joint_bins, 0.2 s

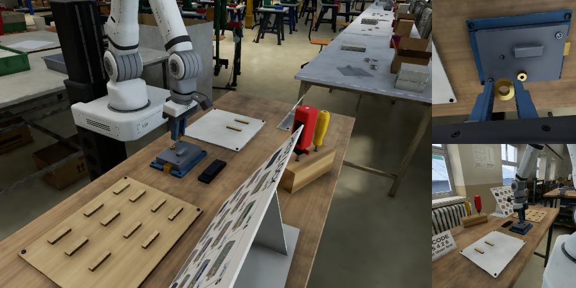R joints 19 17 131 -4 42 -15, 384 -123 68, -17 1 -99, -1 -100 -1, 26. Torso joints 508. Base. Camera 843 -729 490, -40 75 -52, 87 48 2

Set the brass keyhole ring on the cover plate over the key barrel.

135 135 125 124 125 123 43 128 128 128 128
